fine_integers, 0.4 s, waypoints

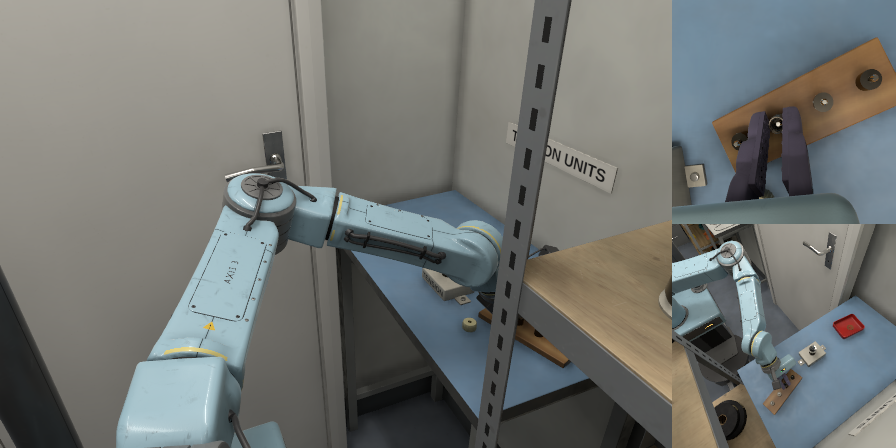R 639 281 45, 62 1 -78, 2 -100 0, 12. Camera 126 -249 609, 28 83 -49, 94 -35 -5
63900,28128,4508,-29585,-269,-10325,1179

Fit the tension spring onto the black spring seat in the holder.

63641,28999,8274,-29509,-525,-10315,0
